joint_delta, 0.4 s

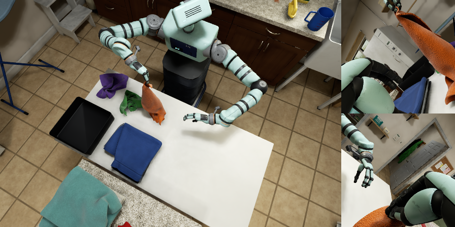R joints 99 61 -43 101 126 -69 16, 519 -31 1151, 14 37 -92, 32 86 39, 0, tips 11 37 104, 17 36 103, 3 44 106. L joints 50 84 -32 99 164 -51 -54, 547 243 979, 23 -55 -80, -33 73 -60, 54, tips 13 -6 105, 18 -72 106, 3 -73 106. Torso joints 159. Base. Camera 939 309 2014, -34 -16 -93, -46 89 1

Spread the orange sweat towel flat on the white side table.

R540505511479492509533500t507535477i497480487m501483490 L427411639448500370532501t500500500i500500500m500500500 T499 B500500500
